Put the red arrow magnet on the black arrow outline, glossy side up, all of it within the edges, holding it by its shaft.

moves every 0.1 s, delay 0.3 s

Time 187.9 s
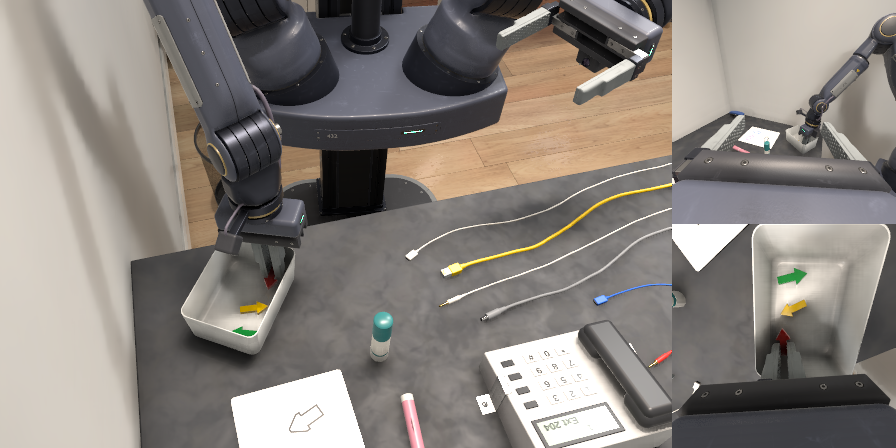C553 R474689371507599489403510520009e441569417 L553613389417507445445504583110e590556479

R519494449500522500500e513520467
R520500447500523500500e517525463
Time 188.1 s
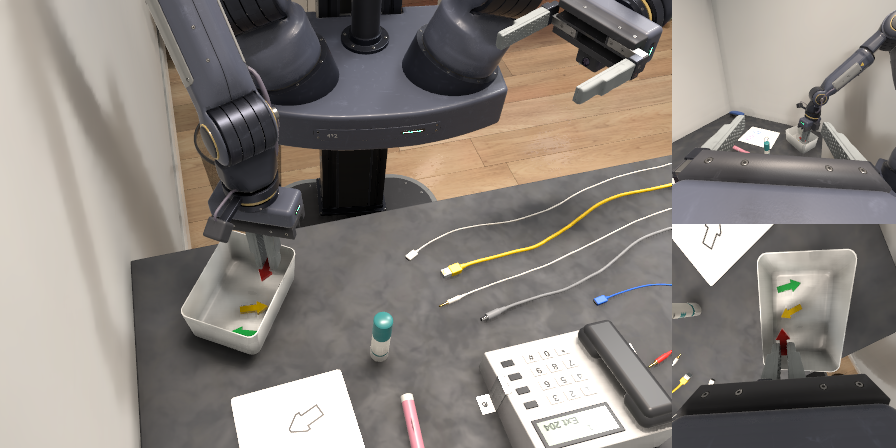C553 R473681368506599489404509528009e440566421 L553612389417507445445504583110e590556479

R520503446499523501500e520530462
R519510448499521501500e522535463
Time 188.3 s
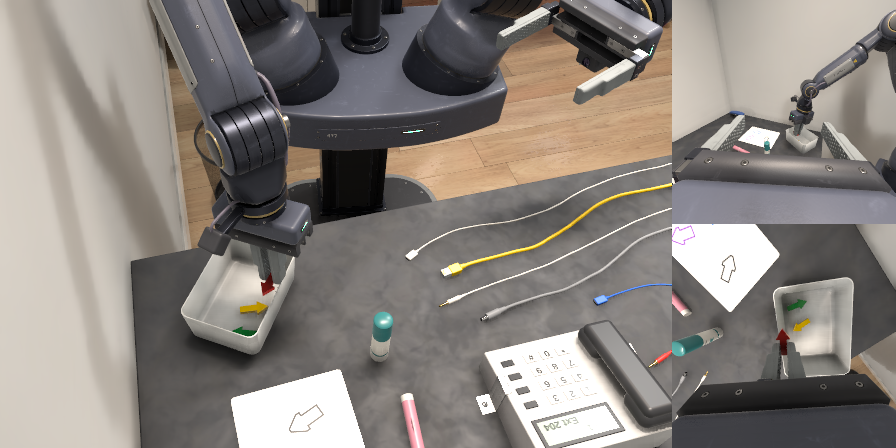C553 R477676357504599489409508541009e443569416 L553613389417507445445504583110e590556478

R517517452499519500500e522540464
R513526461500515500500e518541469
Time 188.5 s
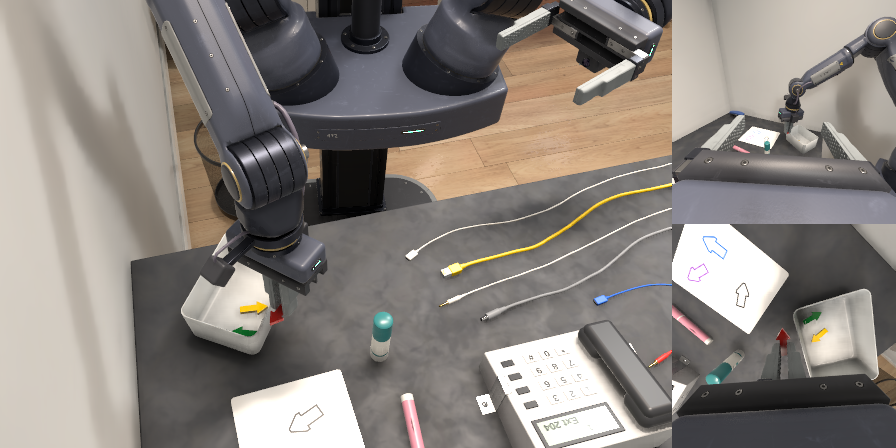C553 R481676346502599489418508556009e446574408 L553613389417507445445504583110e590556478

R507530474499510500500e513535477
R504527486499506500500e508525485
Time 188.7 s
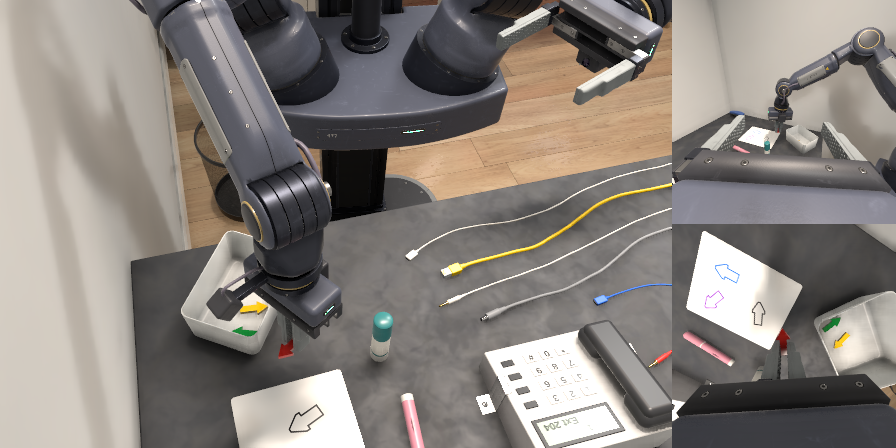C553 R485678334499599489428507569009e451581400 L553613389417507445445504583110e590556479

R501518494
R499510498
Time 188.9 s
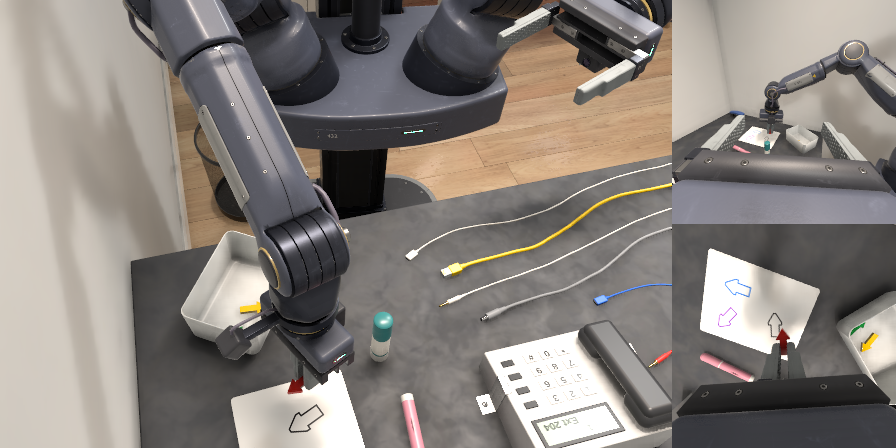C553 R488683325498599490437507577009e455590393 L553613389417507445445504583110e590556479

R499506500
hold
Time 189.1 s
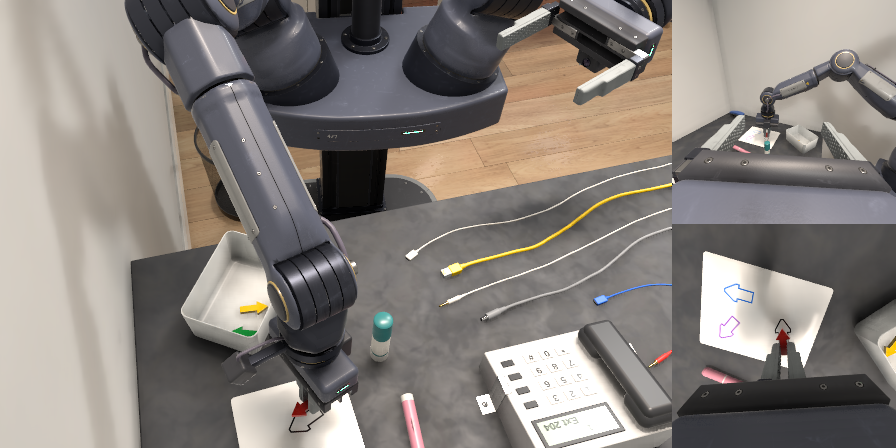C553 R490690322497599490441507580009e457596390 L553613389417507445445504583110e590556479

hold
hold
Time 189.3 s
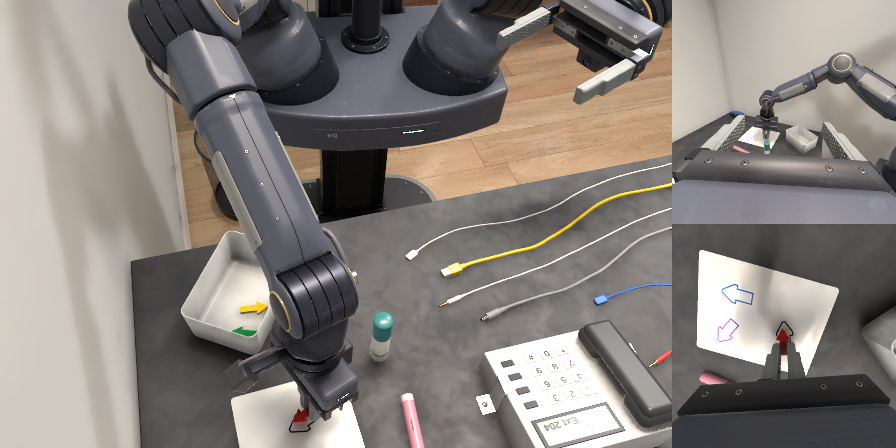C553 R489692321497599489441507580009e457598389 L553613389417507445445504583110e590556479

R499502501
R498505501
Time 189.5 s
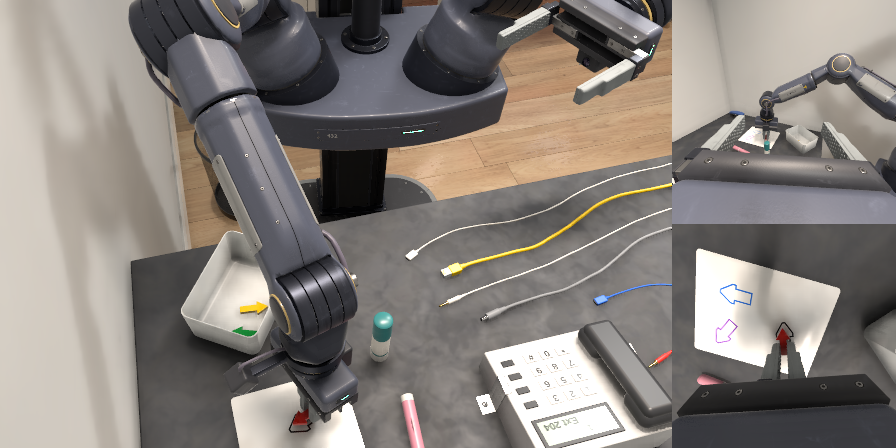C553 R490693321497599489441507580009e457598388 L553613389417507445445504583110e590556479

R498506501
R499505501
R499505501
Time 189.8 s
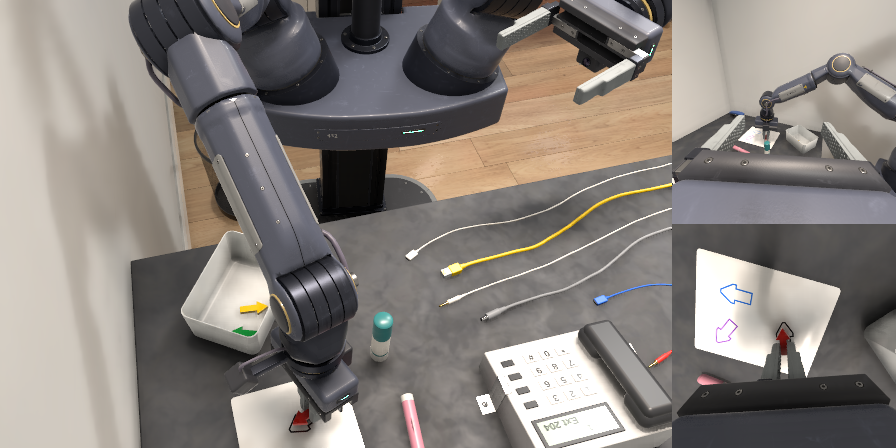C553 R490693321497599489441507580009e457598388 L553613389417507445445504583110e590556479

R499504501
R500502501
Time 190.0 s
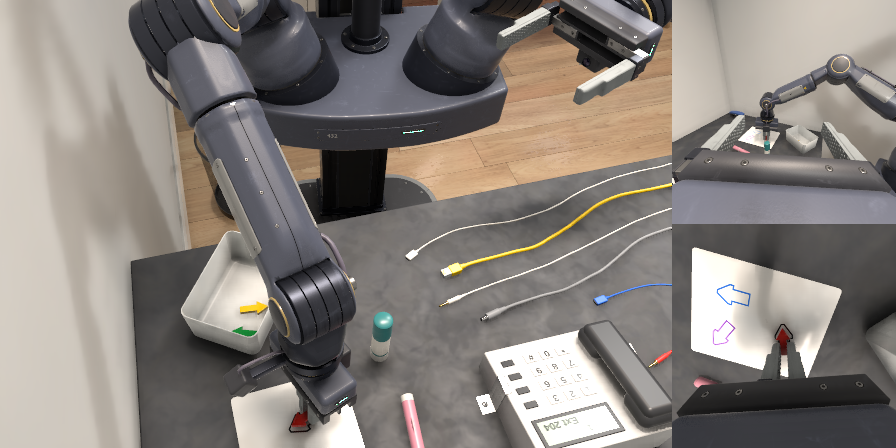C553 R489695321497599489441507580009e457599388 L553613389417507445445504583110e590556479

hold
hold
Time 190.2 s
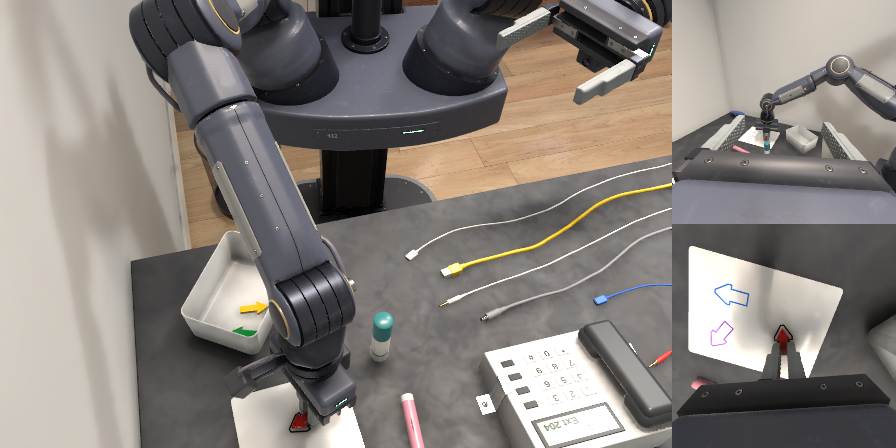C553 R489696321497599489441507580009e457600388 L553613389417507445445504583110e590556479

R500501501500499500510
R500501501500499500503
hold
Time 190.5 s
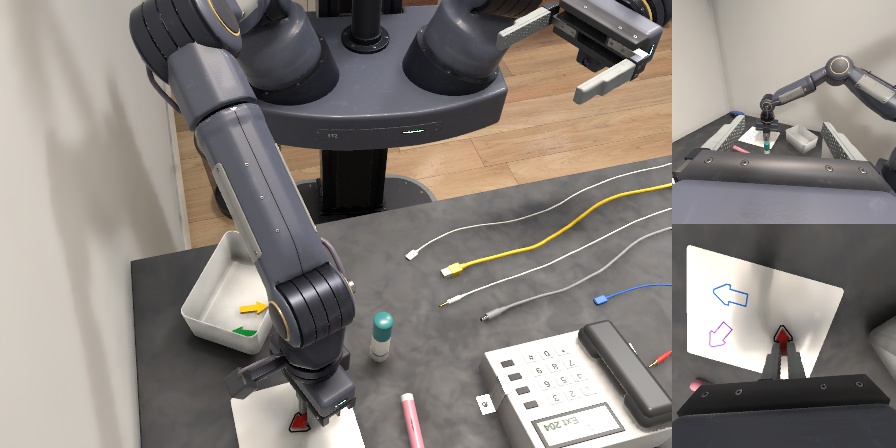C553 R489696321497599489441507580009e457600388 L553613389417507445445504583110e590556479

hold
hold
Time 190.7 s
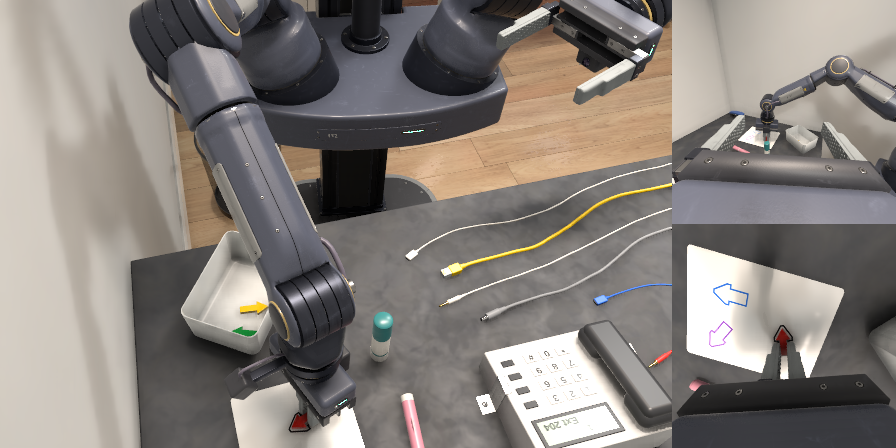C553 R489696321497599489440507580009e457600388 L553613389417507445445504583110e590556479

hold
hold
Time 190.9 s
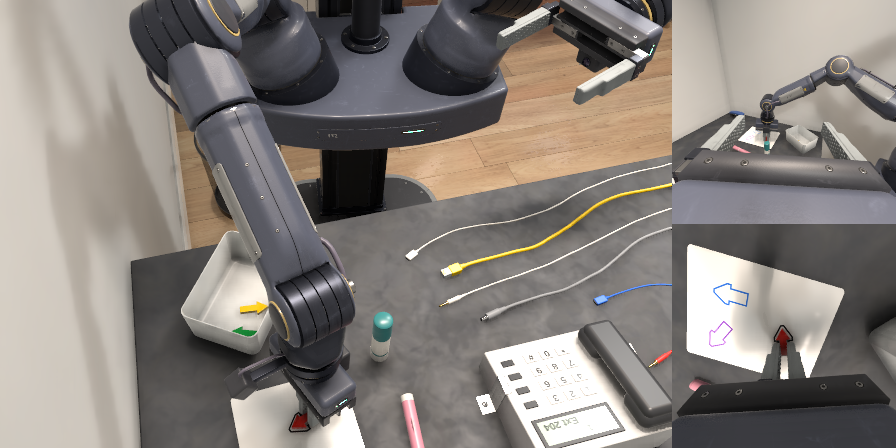C553 R489696321497599489440507580013e457600388 L553613389417507445445504583110e590556479

R500493501
R500484502498500499540
R500472504492500498540
R499463506486500497540
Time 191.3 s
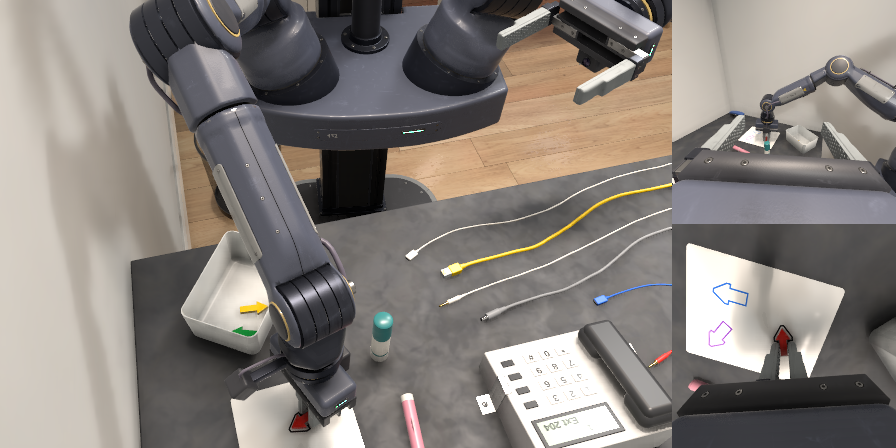C553 R489696321497599489440507580012e457600388 L553613389417507445445504583110e590556479

R498459510481499495540
R497457512478498494540
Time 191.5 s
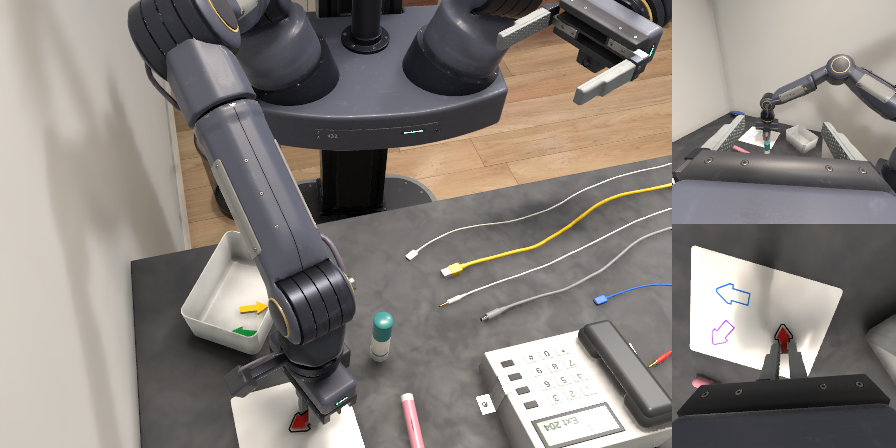C553 R489694321498599488440508580012e457598389 L553613389417507445445504583110e590556479

R496460515478498494537
R497464517481499494500
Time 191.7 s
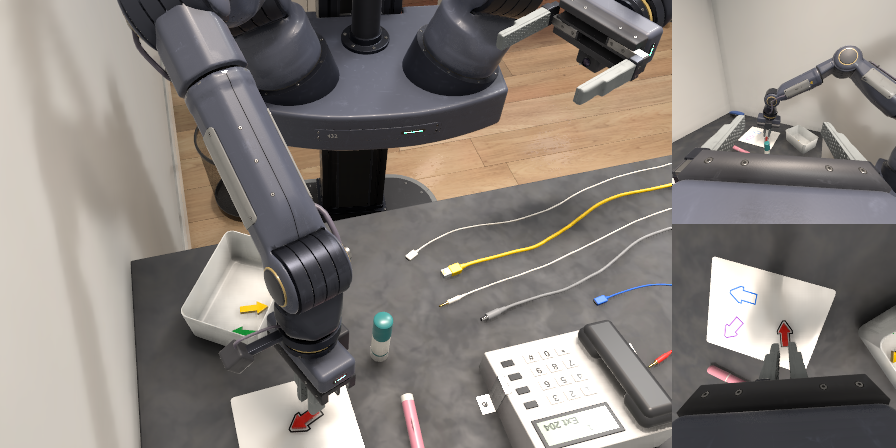C553 R489686322500598479440517578019e454590393 L553613389417507445445504583110e590556479

R497472515487499496500
R498481511493499498500
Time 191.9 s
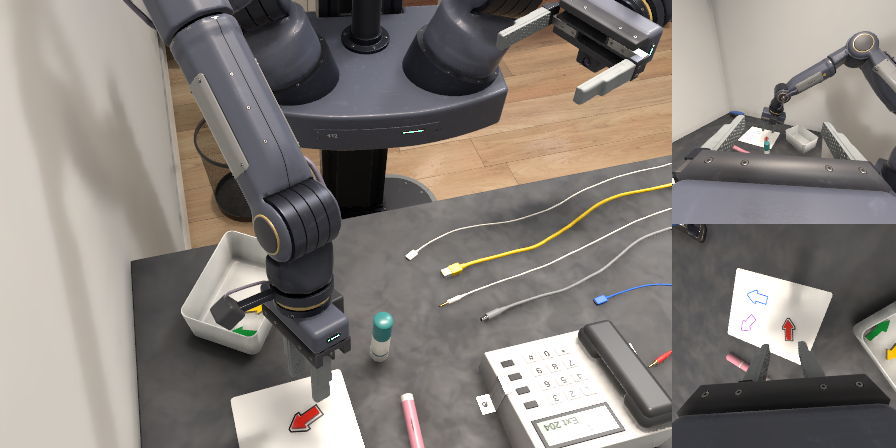C553 R488677325504593463440532574048e451579402 L553613389417507445445504583110e590556479

R499490506497500499500
R499497502
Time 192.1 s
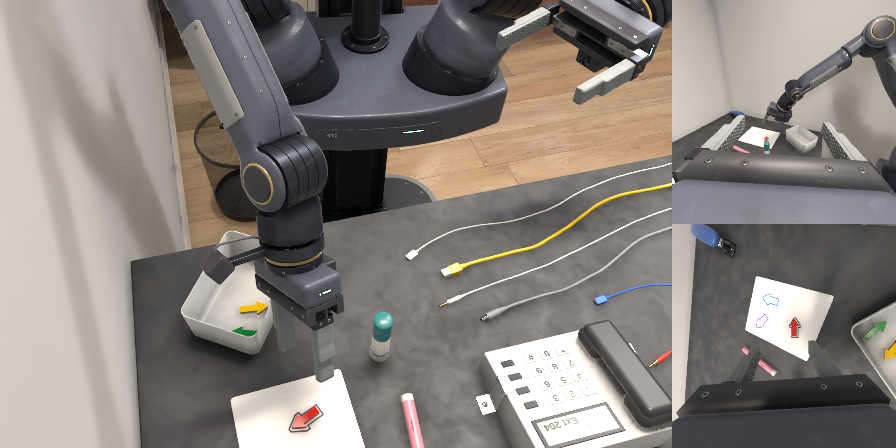C553 R488669328509586449441546567070e450571411 L553613389417507445445504583110e590556479

hold
R499500501500500500500
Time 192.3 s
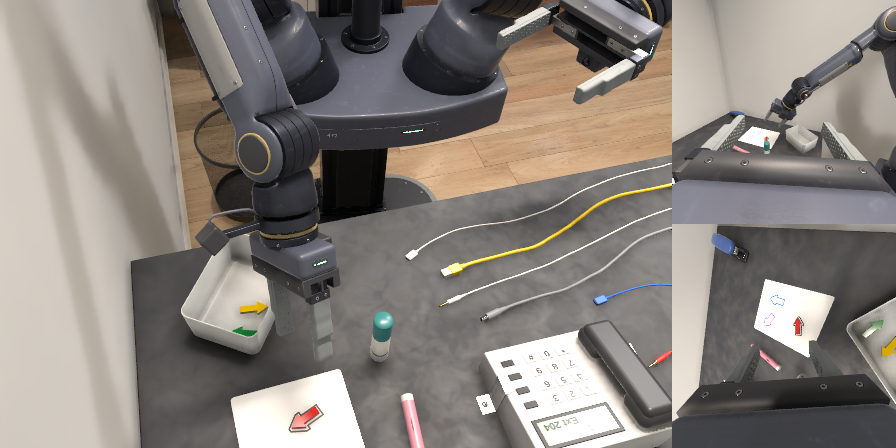C553 R487665331511582444442551564070e450567416 L553613389417507445445504583110e590556478

hold
hold
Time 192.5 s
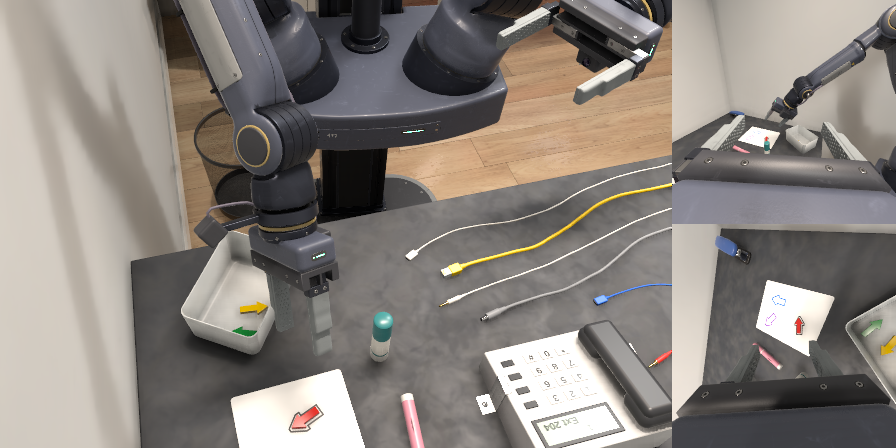C553 R487664331511582444442551563070e450567417 L553613389417507445445504583110e590556478

hold
hold
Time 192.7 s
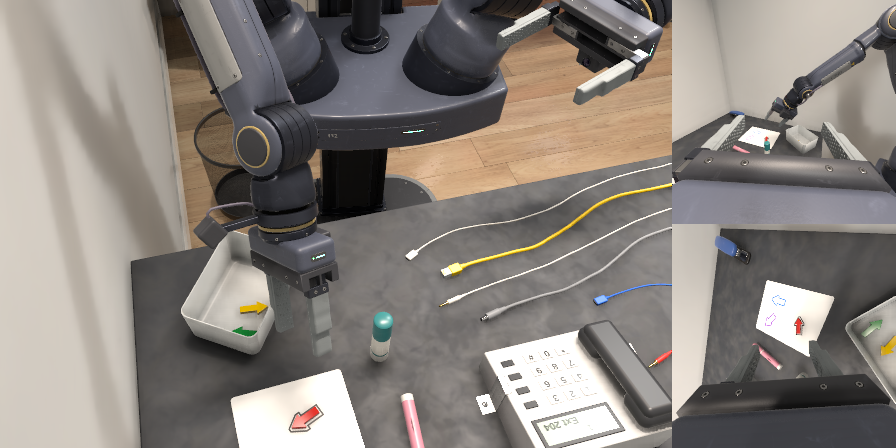C553 R487664331511582444442551564070e450567417 L553613389417507445445504583110e590556478

hold
hold
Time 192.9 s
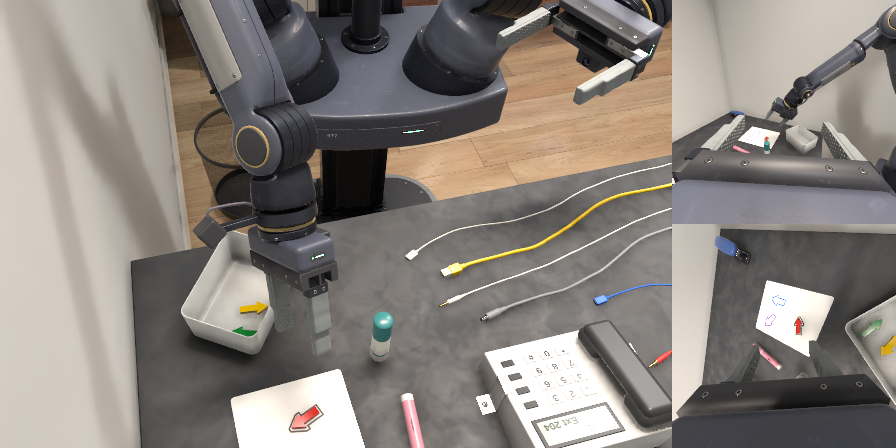C553 R487664331511582444442551563070e450567417 L553613389417507445445504583110e590556479

hold
hold
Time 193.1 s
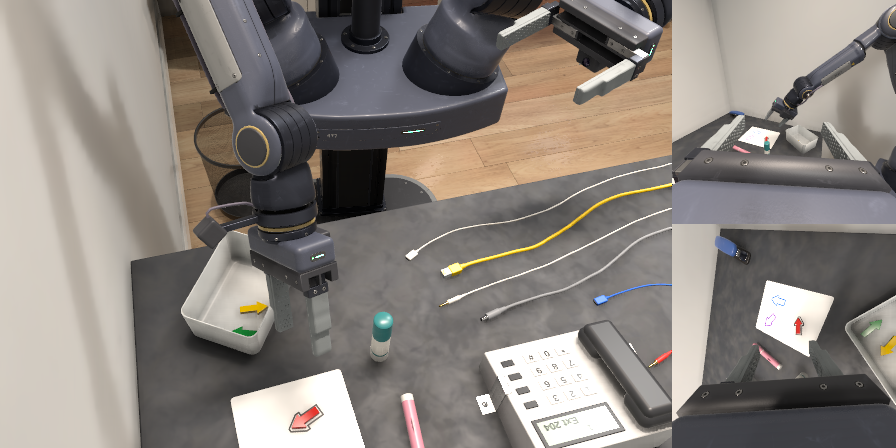C553 R487664331511582444442551563070e450567417 L553613389417507445445504583110e590556479

done
